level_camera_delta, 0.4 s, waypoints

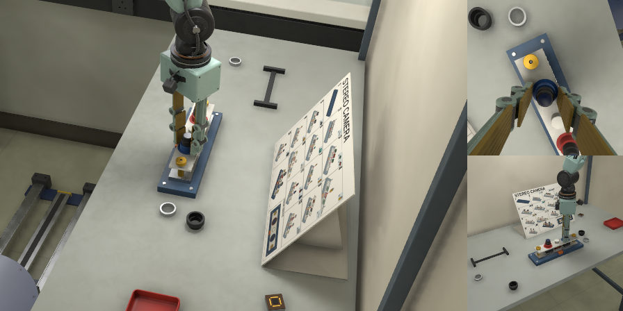R -41 957 1110, 0 100 0, -74 0 68, 47. Base. Camera 1851, 5 67 74, 100 -8 0

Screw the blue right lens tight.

R500500499500422500500 B500500500
